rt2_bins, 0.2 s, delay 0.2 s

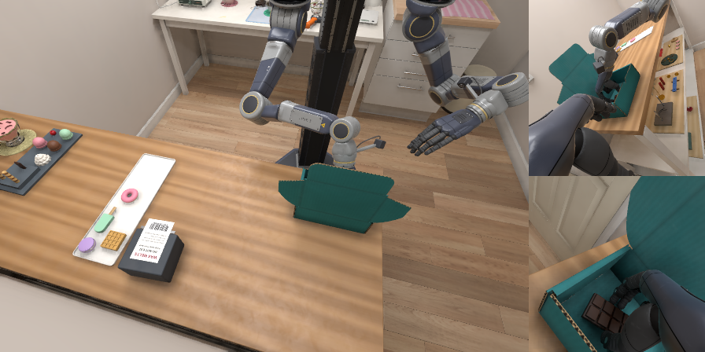R 564 -26 26, 0 0 -100, 99 12 0, 39, tips 15 18 125, 24 72 126, 6 72 126, -10 41 60, -22 40 55. L 418 220 135, 10 -26 -96, -35 89 -27, 96, tips 15 12 123, 21 -106 124, 4 -106 125, -13 -107 122, -28 -104 102. Base. Camera 967 -252 712, -59 -3 -81, -3 100 -1

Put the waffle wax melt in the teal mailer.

0 124 122 160 134 119 128 68 128 120 128 128 137 128 128 137 128 128 128 129 128 128 130 128 128 128 128 128 128 0 128 128 128 128 128 128 128 128 128 128 128 128 128 128 128 128 128 128
